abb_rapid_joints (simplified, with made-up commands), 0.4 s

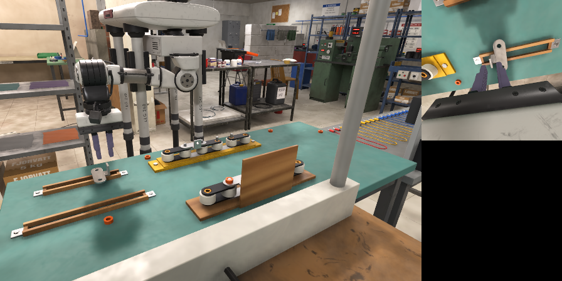R joints 105 95 -82 97 -84 98 -2, 531 -433 82, -1 0 -100, -8 -100 0, 22. Torso joints 588. Base. Camera 1245 -577 399, -75 54 -38, 58 81 2
MoveAbsJ [104.8,95.1,-82.0,97.3,-84.2,97.5,-2.4], v10, fine, tool0;
g_MoveTo 21.5;
Set_torso [588.3];
Set_base [0.0,0.0,0.0];

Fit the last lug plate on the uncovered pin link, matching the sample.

MoveAbsJ [105.5,93.8,-83.2,98.7,-85.5,96.4,-1.4], v80, fine, tool0;
Set_torso [579.1];
Set_base [0.0,0.1,0.0];
